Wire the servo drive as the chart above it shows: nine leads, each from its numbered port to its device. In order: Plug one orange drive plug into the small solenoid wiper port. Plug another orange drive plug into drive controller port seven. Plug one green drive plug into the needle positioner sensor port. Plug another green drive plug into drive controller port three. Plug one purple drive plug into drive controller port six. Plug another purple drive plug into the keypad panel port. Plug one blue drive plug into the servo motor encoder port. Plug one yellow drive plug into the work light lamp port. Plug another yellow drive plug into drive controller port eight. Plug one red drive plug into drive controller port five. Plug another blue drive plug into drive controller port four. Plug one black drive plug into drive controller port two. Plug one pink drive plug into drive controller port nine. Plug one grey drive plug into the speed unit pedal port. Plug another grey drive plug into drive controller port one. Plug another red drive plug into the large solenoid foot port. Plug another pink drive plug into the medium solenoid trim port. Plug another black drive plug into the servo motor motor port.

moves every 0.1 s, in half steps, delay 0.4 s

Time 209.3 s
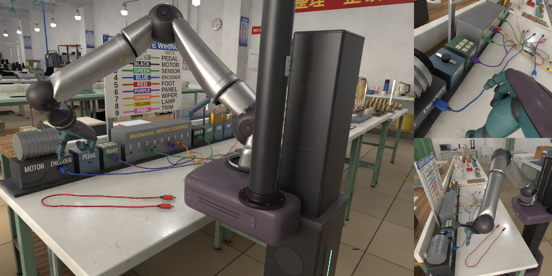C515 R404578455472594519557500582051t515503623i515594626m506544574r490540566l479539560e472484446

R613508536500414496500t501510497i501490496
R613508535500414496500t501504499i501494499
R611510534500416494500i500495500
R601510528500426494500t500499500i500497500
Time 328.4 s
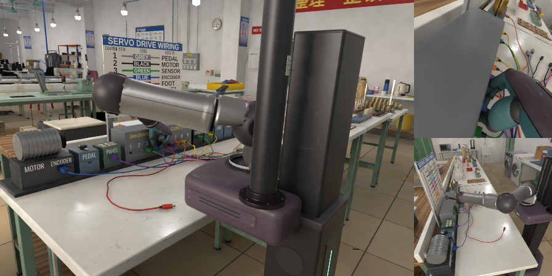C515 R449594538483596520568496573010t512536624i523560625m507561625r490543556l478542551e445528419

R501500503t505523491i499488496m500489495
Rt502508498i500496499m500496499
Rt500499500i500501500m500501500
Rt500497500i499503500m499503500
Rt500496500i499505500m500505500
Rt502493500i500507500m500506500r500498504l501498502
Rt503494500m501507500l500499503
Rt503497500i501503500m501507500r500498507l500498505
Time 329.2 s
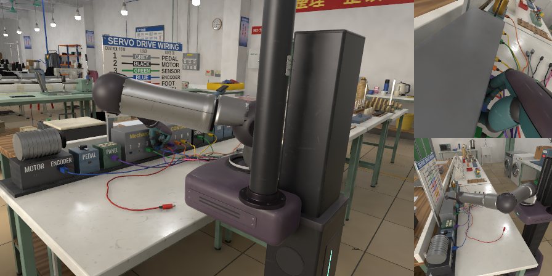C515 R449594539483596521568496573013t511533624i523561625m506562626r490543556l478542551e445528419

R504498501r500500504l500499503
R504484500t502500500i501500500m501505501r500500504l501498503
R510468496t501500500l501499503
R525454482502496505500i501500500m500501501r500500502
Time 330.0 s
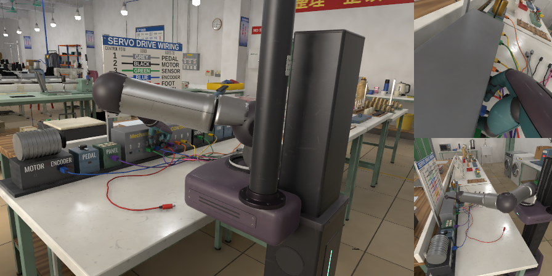C515 R450591538483596521568496573028t515527624i524568625m507571625r490541564l479539558e445524418

hold
hold
hold
hold
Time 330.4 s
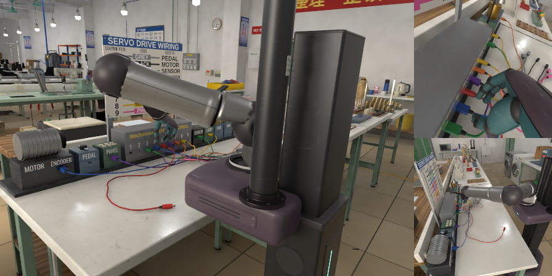C515 R455584533476595522566499575025t515527624i524566625m506567625r491541566l479539559e448515413

R515488489
R526476478
R535468473
R535468473
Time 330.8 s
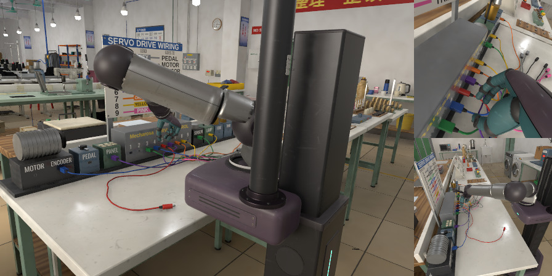C515 R457583531474594523565500576024t515527624i524566625m506567625r491540566l479539559e449512412

R525478482
hold
hold
hold
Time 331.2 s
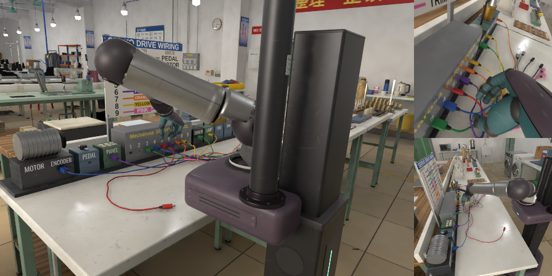C515 R462579528474594523565500576024t515527624i524566625m506567625r491540566l479539559e452508408

hold
Rt500499501i500502501m500499500
Rt500491502i499512502m499491494
Rt500477502i497526502m499481478
Rt500468499i494532499m500480462
Rt500471497i495526496m501487462
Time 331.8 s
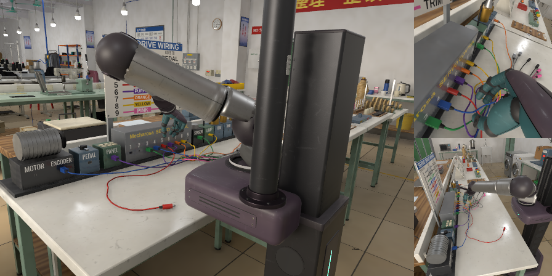C515 R463577526474594523565500576025t515527624i524567626m506566625r491540566l479539559e452506407

Rt500482497i494514496m501497478
Rm501498491
Rm500500495
Rm500500495
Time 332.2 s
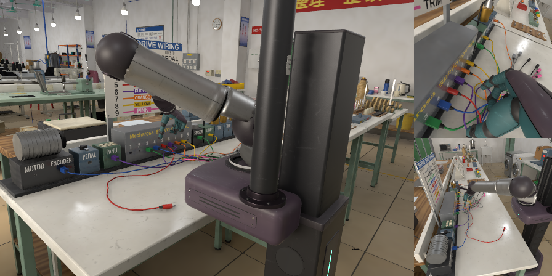C515 R463577526474594523565500576061t515496625i519600626m505544587r491540566l479539559e452506407

B501497500
B502487500
B505473500
B508459500
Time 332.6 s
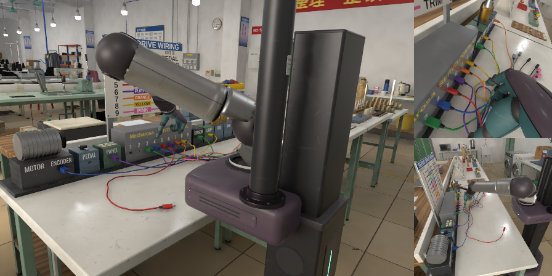C515 R463577527474594523565500576071t515488623i515606624m506543577r491540566l479539559e452506407

B510449500
B510443500
B510441501
B510442501
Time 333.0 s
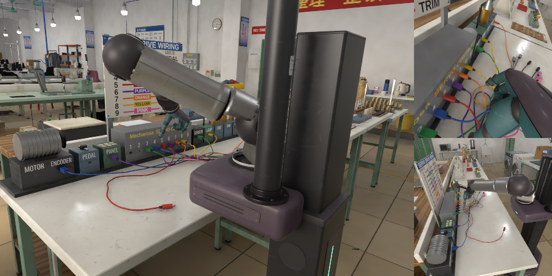C515 R467577533474594523565499576072t515488623i515606624m506543575r491540566l479539559e455506412

B510448500
B508457500
B506469500
B503483500
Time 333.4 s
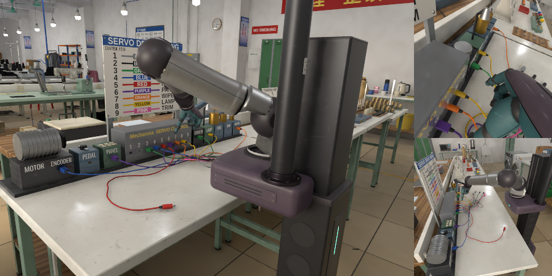C515 R480578555474594522565500576072t515488623i515606624m506543575r491540566l479539559e468506433

hold
hold
hold
hold
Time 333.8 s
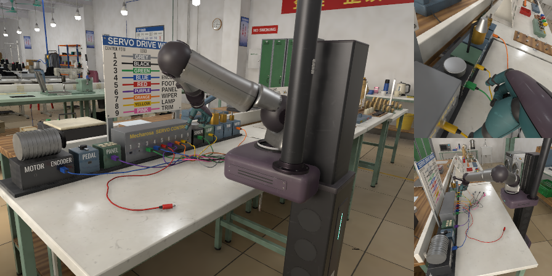C515 R489578570474594522565500576072t515488623i515606624m506543575r491540566l479539559e478506450

hold
hold
hold
R521504496500514500500t500508501i500496501
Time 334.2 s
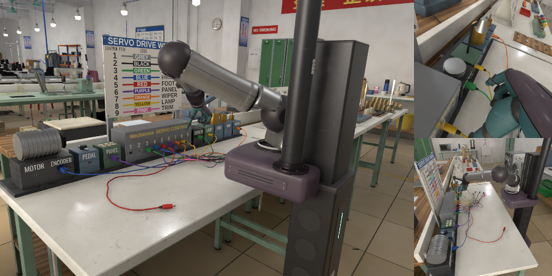C515 R488577570474594523565500576072t515488623i515606624m506543575r491540566l479539559e478506451

R540510492498530499500t500516501i500488502
R564516487497550497500t500515498i500488501
R578520484495562496500t500512493i500487495
R589518482495572496500t501512486i500488489
R594516480493576497500t501510485i501487483
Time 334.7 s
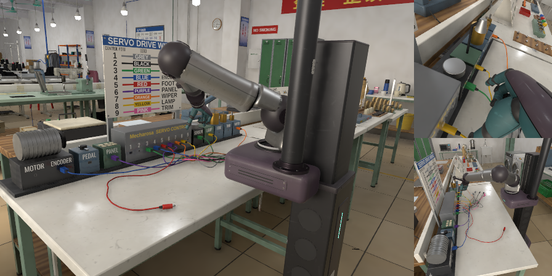C515 R490578570475594523568500573065t515493624i515603625m506543575r491540566l479539559e477509450

R596514480493578497500t501511489i501489487e479566548
R598514481492580499500t501511495i501490494e483554560
R598516481492580499500i501491499e487546575
R598516481492580499500t500506498i500497498m500500499r500500499e493534583
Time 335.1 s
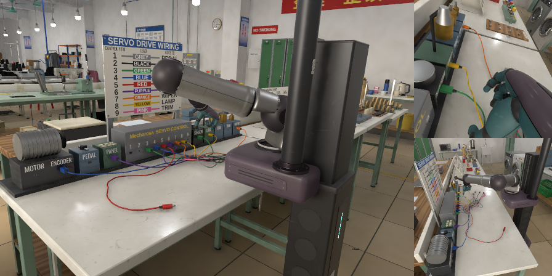C515 R501581568484595527586500550039t516510617i515585620m506543575r491540566l479539559e473519451

R598514481492578499500t500499500i501497500m500501500r499500500e498526592
R600514482493578501500t500499500i500498500e504518598
R600514482492578503500t500500501i500500501e511512608
R600516482492580503500t500508498i501492497m500500498r500501499l500501499e517512614
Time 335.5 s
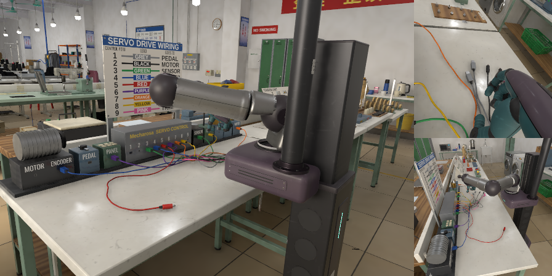C515 R519584564499596527600500502018t517524606i517570608m506543575r491540566l479539559e470530463

R597518483494578504500t500502500i500499500m500499500r501500500l500500501e524512617
R597526483494576504500t501504499i501495499m500500499r500500499l500500499e533510621
R590544484496570505500t500497501i499503502m500500501r500500501l500500501e536522614
R583562486496564505500
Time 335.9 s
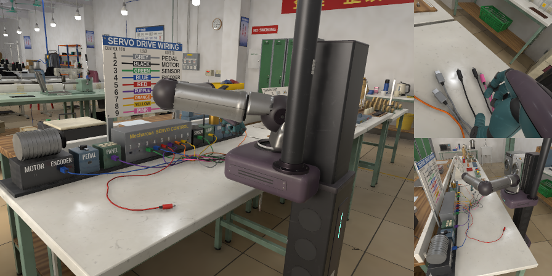C515 R535586561510597521591500458017t517525606i517569607m506544574r490540566l479539559e471533480

R567568488496554505500
R554564489497542503500i500501500
R533544492499526502500
hold
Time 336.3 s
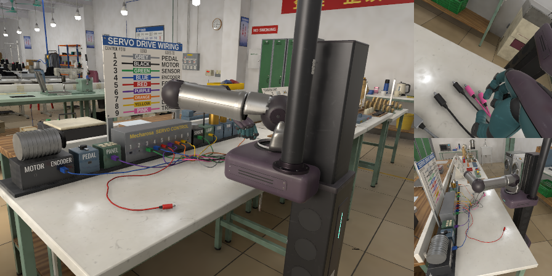C515 R551591558515598513565500424012t517527606i517566607m506544574r490540566l478539559e476536499

hold
hold
hold
hold
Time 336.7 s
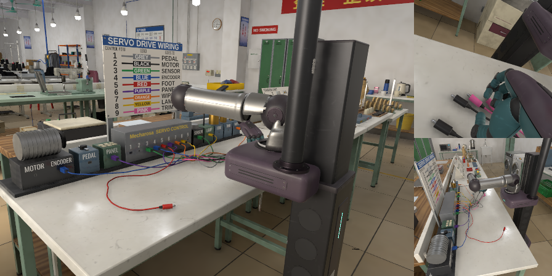C515 R559601557516598508546500411015t517526606i517568608m506544574r490540566l478539560e481539508

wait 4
R508506501499486502500t500499500i500502500
R517512507499472502500
R524518510500460500500i500501500
R526520510500456500500e488516480
R526522510500458500500
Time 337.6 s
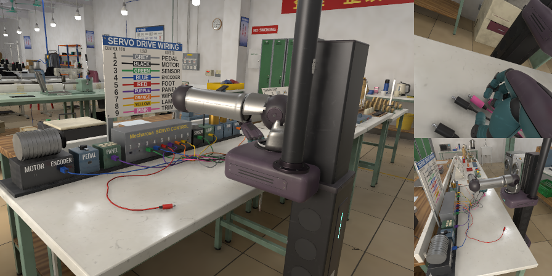C515 R559602556516598508546500411015t517526606i517568608m506544574r490540566l478539560e481539508

R524526510500462500500
R519530507500474500500
R513532505
R507524503
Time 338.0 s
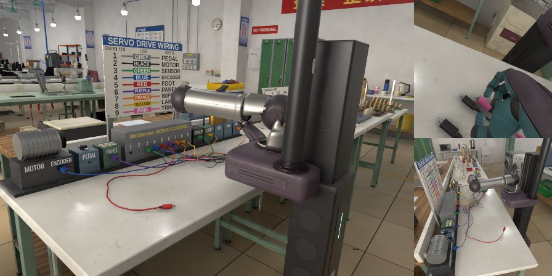C515 R563605558513599511564500423017t517525606i517569608m506544574r490540566l478539560e479541505

hold
hold
R501502498t500505500i500495500
hold
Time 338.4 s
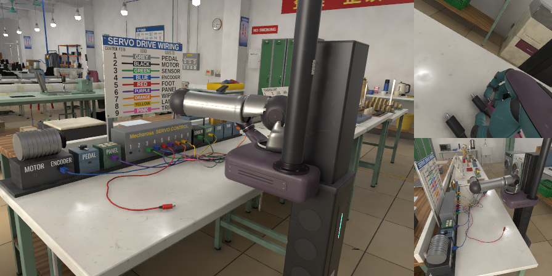C515 R565609559511599512574500432017t517525606i517569608m506544574r490540566l478539560e479543505

Ri500495500
Ri501495500
Ri501495500
Rt501502500i501495500
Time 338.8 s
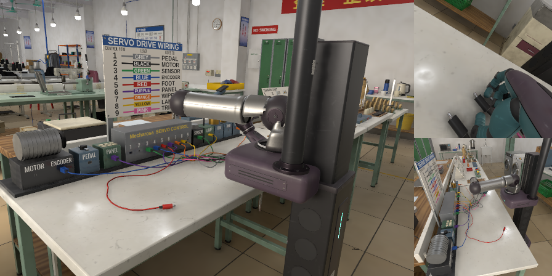C515 R565610560512599513574500433013t517527606i517567608m506543574r490540566l478539560e479543505

Rt500503500i500495500
Rt500504500i500495500
Rt500501499i500498499
Rt501505498i501495497m500500498r500500497l501500498
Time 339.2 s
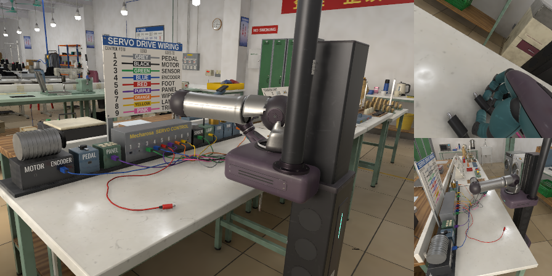C515 R565610560511599513574500433007t517530606i518561608m506543574r490540566l478539560e479543505

Rt501509496i502492495m500500497
Rt501510496i502491495m500500497r500500497l501500497
Rt501510496i502489495m500500497r500500497l501500497
Rt501510496m500500497r500500497
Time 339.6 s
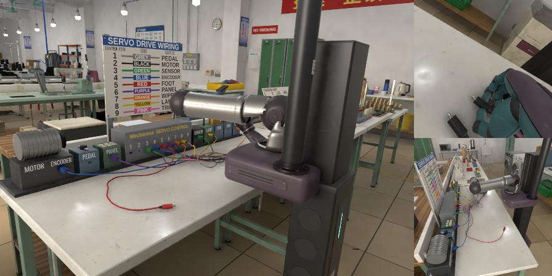C515 R565610559512599513574500433004t517531606i518558608m506543574r490540566l478539560e479543505

Rt501508497i501491496m500500497r500500497l500500498
Rt501509496i501490495m500500497r500500497l500500498
Rt501510495m500500497l500500498
Ri502490494m500500497r500501497l500501498
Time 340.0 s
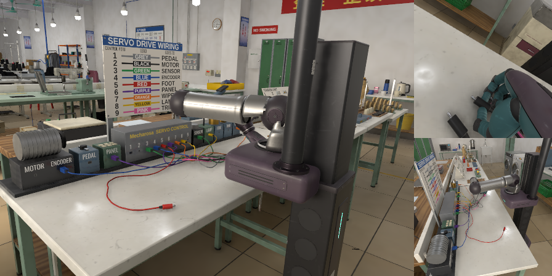C515 R565611559511599513574500433002t518534606i519557607m506544570r490540562l479539556e479543505

Rm500500497l500501498
hold
Rm500501498r500501499l500501499
hold
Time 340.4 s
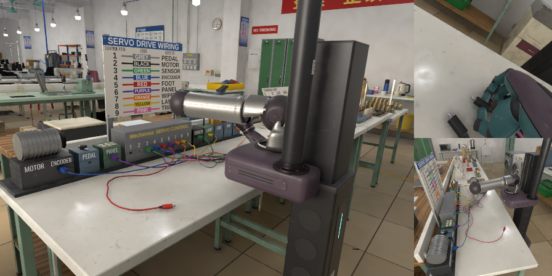C515 R565611560512599513574500433002t517534606i518557608m506544566r490540559l479539553e479543505

hold
R501480498500498500500t502514492i503486491r499501499
R497456497t502515492i503485491l500501499
R486424492501492498500t502513493i503486492r500501499e485468468
R469404486499486497500t502508496i502490495m500501500r500501499e479462451
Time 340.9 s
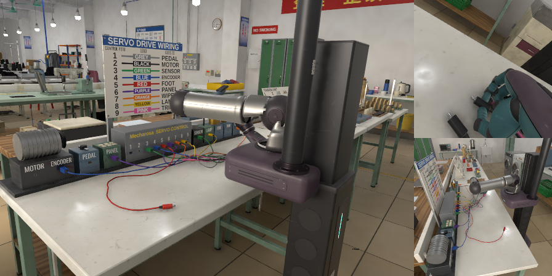C515 R565611560511599513574500433002t517534606i518557608m506545563r490542557l478541551e479543505

R440400472496476494500t501506497i501492496
R412410461493466491500
R385438448492456488500t501508496i501490494
R369468439493448486500t502510495i503488493e463508317
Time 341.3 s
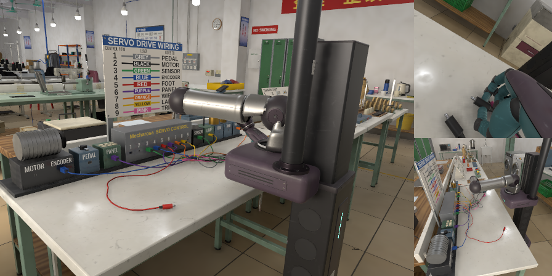C515 R564605559511599513575500434001t517534605i519557608m506545562r490542556l478542551e478540503

R360488435493444484500t502512494i503486492
R357498432494442483500t502513493i501485490
R356500434496442483500t503515492i498485489
R357500432498444484500t503511495i501488492
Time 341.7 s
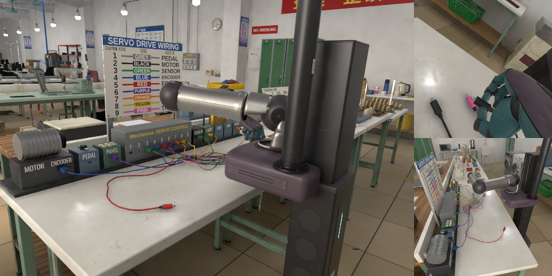C515 R552590554514598512585495448002t517534606i518557608m506546562r490543555l478542550e472535485

R357500432500444485500t503506498i501492496e539524337
R357500432500444483500t503505498e546532353
R357500432500442483500
R357500432502442484500i501492495
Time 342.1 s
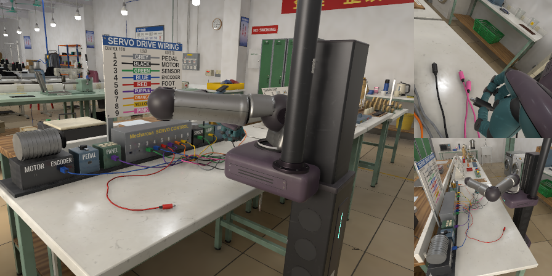C515 R528589543519597514596485478002t516535605i519557608m506546562r490543555l478542550e470538453

R357502432504442484500
R357502432506442485500e558530409
R358502430508442486500
R361504432508444486500
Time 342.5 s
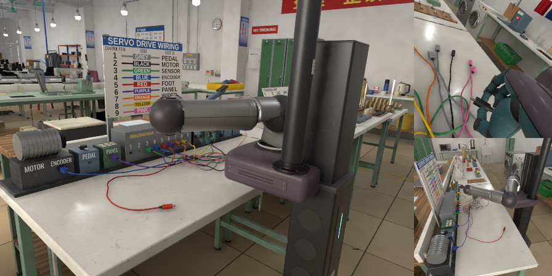C515 R501588531523595522595474514003t518534606i519557608m506546562r490543555l478542550e479543423

R371512435509448488500
R385524443508454490500t501507496i502491495
R408536455507462494500e528538473
R430540465506470496500
